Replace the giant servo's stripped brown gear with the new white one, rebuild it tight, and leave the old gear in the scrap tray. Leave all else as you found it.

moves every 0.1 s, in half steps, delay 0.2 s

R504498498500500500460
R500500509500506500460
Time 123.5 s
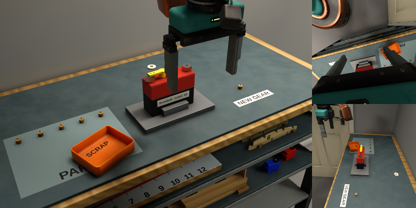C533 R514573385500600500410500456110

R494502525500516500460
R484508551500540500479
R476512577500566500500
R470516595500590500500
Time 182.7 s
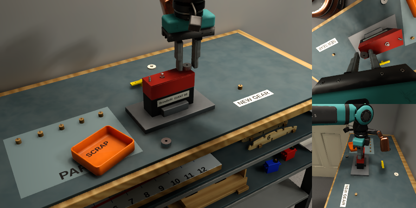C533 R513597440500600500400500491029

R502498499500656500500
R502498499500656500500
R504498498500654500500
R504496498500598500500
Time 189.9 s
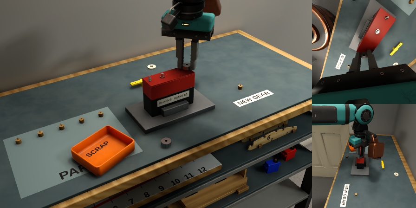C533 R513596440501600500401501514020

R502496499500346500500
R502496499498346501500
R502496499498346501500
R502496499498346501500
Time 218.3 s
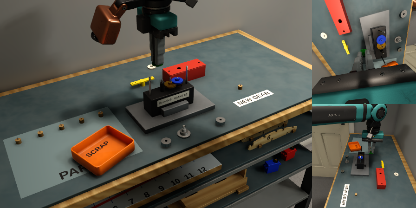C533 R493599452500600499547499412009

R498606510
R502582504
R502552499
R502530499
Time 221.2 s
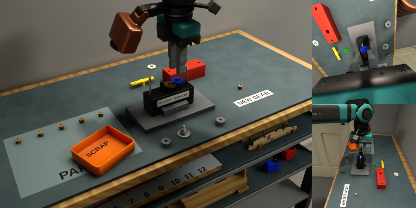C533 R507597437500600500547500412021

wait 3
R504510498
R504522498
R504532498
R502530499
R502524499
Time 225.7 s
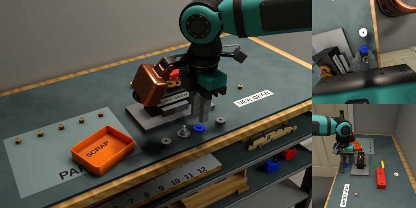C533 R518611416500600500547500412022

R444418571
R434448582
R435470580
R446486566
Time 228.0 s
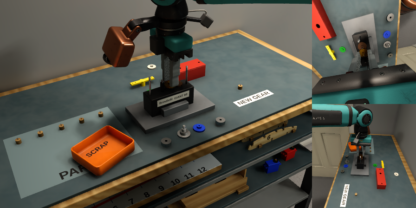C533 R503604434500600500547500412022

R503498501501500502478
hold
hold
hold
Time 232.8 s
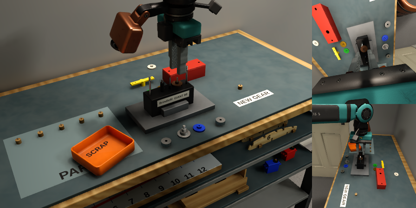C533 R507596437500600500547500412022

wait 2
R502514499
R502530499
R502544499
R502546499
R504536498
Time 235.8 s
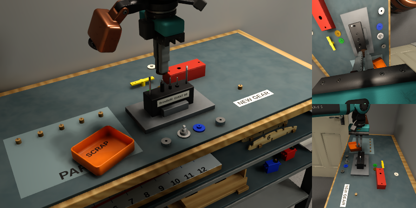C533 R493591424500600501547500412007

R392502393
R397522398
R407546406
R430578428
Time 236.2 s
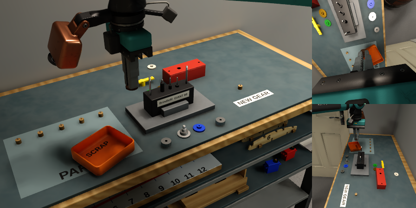C533 R477591408500600501547500412007

R454600451
R477598473
R492582486
R499554494
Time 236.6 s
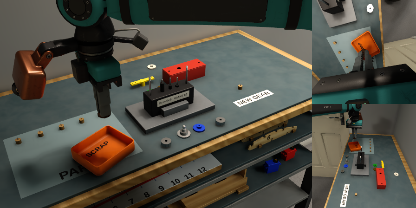C533 R466603397500600500547500412007

R502530499
hold
R502504499
hold
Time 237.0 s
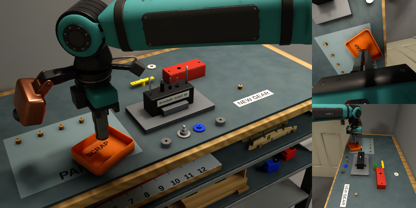C533 R465612396500600500547500412007

hold
hold
R513496499
R523496498
R530496498
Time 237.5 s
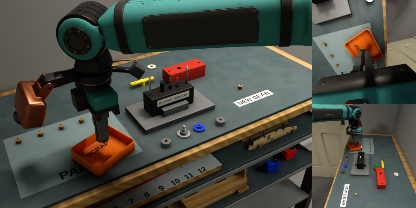C533 R465612396500600500547500412007

R530496498
R521496497
R514496498
hold
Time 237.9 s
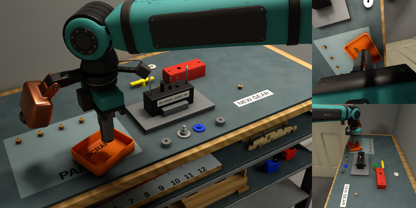C533 R469612396500600500547500412007

hold
hold
hold
hold
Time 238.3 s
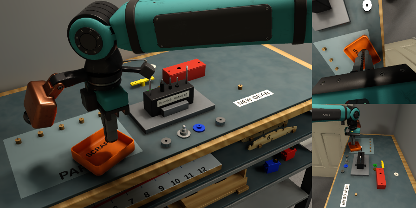C533 R470612396500600500547500412007

R503508497
R500520496
R500536496
R501544497
R502542499
R504534498
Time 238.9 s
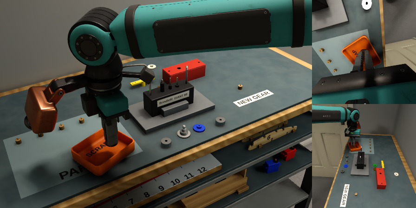C533 R469617395500600500547500412007

R502520499
R502510499
hold
R502500499500500500515
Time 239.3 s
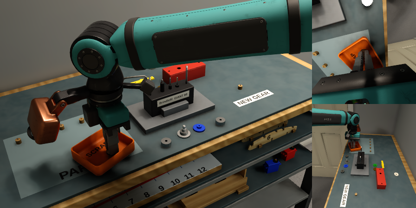C533 R469621395500600500547500412007

hold
hold
hold
hold
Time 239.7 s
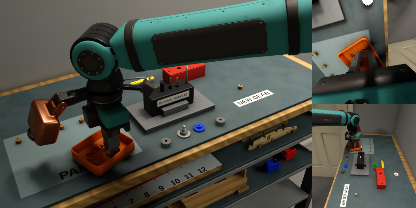C533 R469622395500600500547500412022

hold
R504480498
R504464498
R504440498
R503420501
R504394505
R507372515
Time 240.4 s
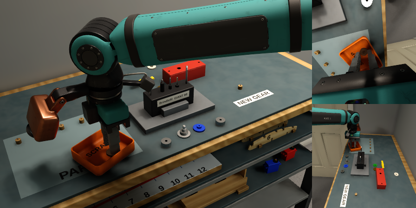C533 R469617395500600500547500412022

R513366544
R520378579
R528412615
R533446641
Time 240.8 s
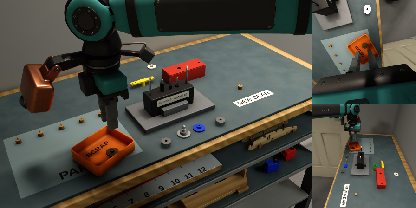C533 R470599398500600500547500412022

R538472656
R540486662
R541492664
R541496664
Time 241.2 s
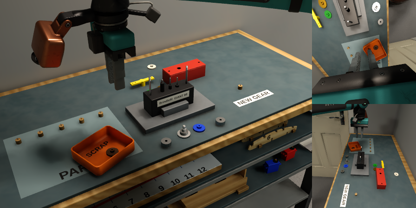C533 R475591419500600500547500412022

R539498664
R539498664
R539496664
R540498666
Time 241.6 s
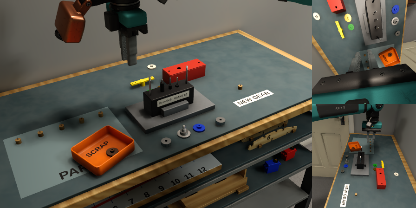C533 R480590444500600500547500412022

R540498666
R541504664
R540524655
R536552642
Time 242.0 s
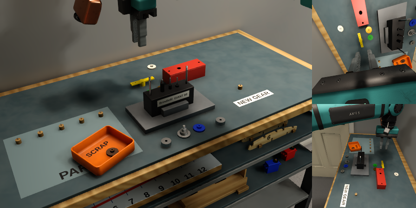C533 R486590469500600500547500412022

R528582610
R519602575
R511598539
R507580516
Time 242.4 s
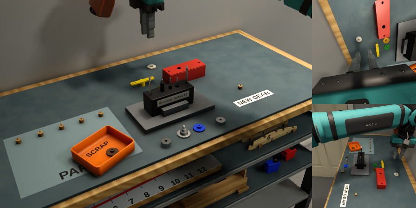C533 R490598490500600500547500412022

R504550505
R503528501
hold
hold
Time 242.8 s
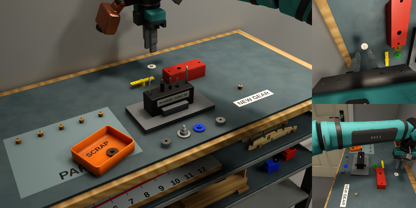C533 R491611493500600500547500412022

hold
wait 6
R505510496
R505522496
R504540494
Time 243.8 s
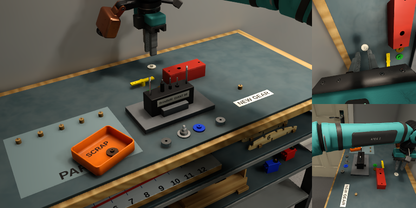C533 R491612493500600500547500412022

R505552496
R503550497
R504540498
R504524498
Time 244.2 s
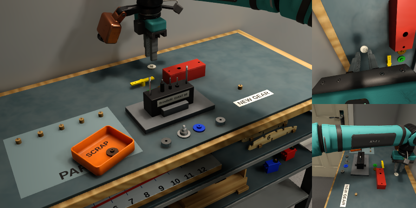C533 R491618493500600500547500412022

hold
R504504498
hold
R502498499
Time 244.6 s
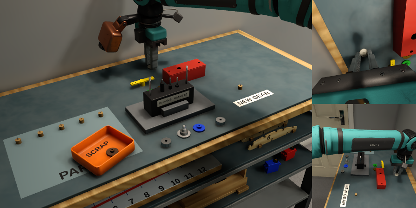C533 R492623493500600500547500412022

R502496499501500502478
hold
R502496499
hold
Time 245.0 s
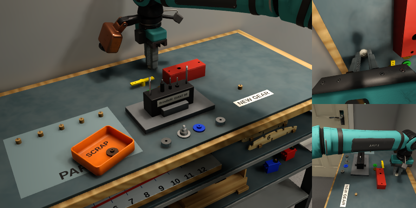C533 R492623493500600500547500412007

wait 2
R502482499
R502462499
R504430498
R504402498
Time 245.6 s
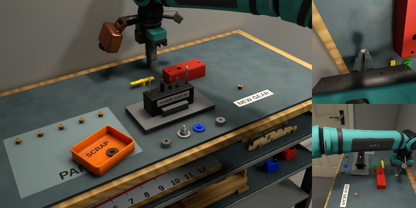C533 R491622493500600500547501412007

R506376493
R508362483
R516368453
R525388420
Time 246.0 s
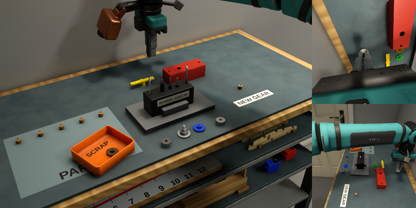C533 R492608493499600500547501412007

R535422388
R541452367
R542478356497500499500
R544490350
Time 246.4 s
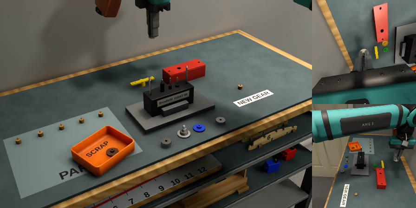C533 R495592481500600501547501412007

R546496350
R546498350
R544508355
R540520366
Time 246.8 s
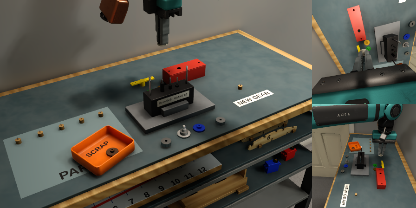C533 R501591459500600500547500412007

R530534396
R521540431
R512534464
R508524483
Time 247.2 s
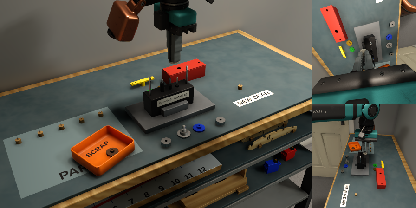C533 R506594440500600500547500412007

R504512494
hold
hold
hold
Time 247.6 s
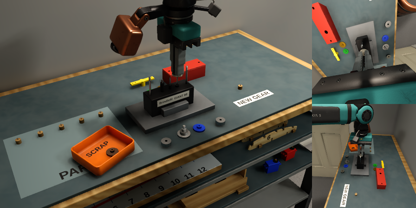C533 R507598437500600499547500412007

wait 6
R504500498
R504504498
R504508498
R502510499
R502512499
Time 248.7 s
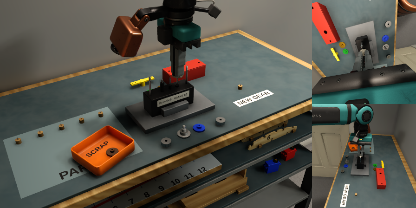C533 R507599437500600499547499412007

R502514499
R504516498
R504514498
R504512498
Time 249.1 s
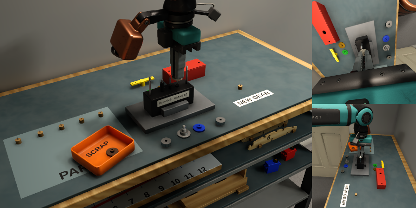C533 R507601437500600500547500412007

R504514498
R504514498
hold
hold
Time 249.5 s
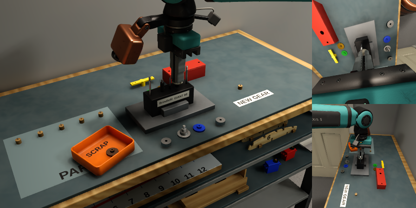C533 R507604437500600500547500412007

hold
hold
R504498500500500500515
hold
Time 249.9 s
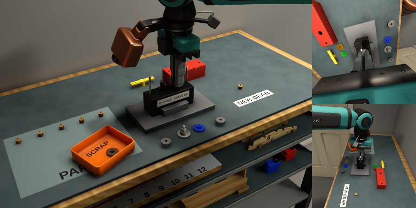C533 R507605437500600500547500412007

hold
hold
R502494499
R502482499
R501468502
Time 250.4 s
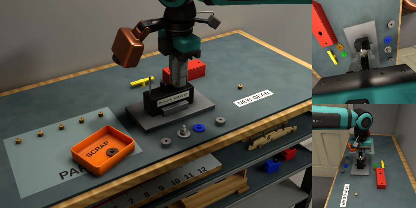C533 R507605437500600500547500412022

R497458512
R492454530
R480464562
R471478590
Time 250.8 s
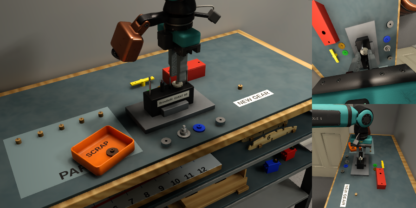C533 R507600438500600500547500412022

R464506609
R464532609
R472560588
R480576562
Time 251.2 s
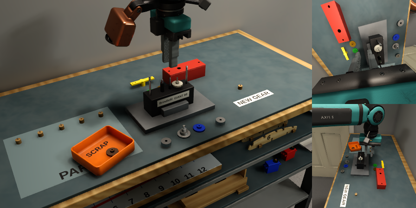C533 R502599453500600499547499412022

R491574535
R497558517
R501538506
R501520502
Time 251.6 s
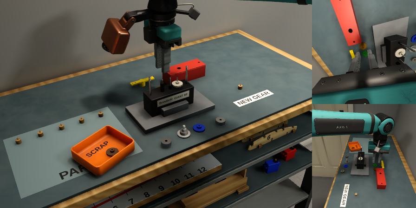C533 R499610460500600499547499412022

hold
hold
hold
hold
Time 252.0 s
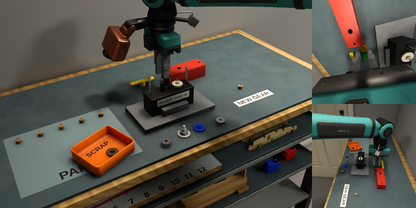C533 R499613461500600500547500412022

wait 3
R504514498
R504532498
R504548498
R502548499
R504538498
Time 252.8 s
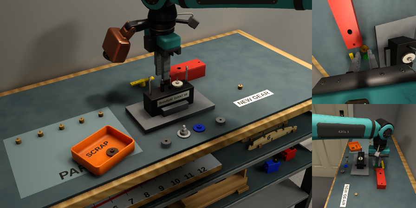C533 R499616461500600499547499412022

R504524498
hold
hold
hold
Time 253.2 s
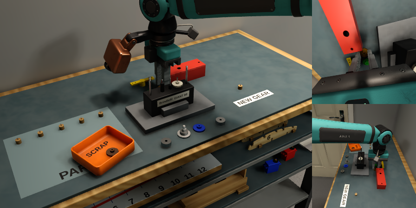C533 R499622461500600500547500412022

R502496499503500501478
hold
hold
R502496499500500500500
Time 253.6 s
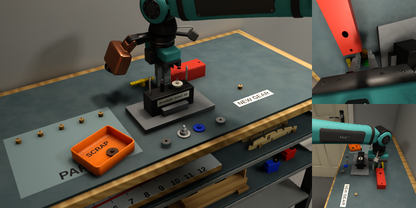C533 R499623461500600500547500412010

R502498499
hold
hold
hold
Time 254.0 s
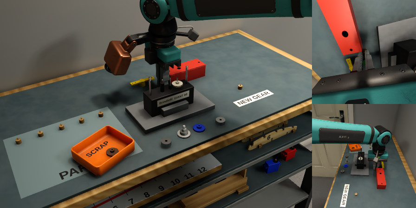C533 R499623461500600500547500412008

R502482499
R502464499
R504434498
R505408496
R505388482
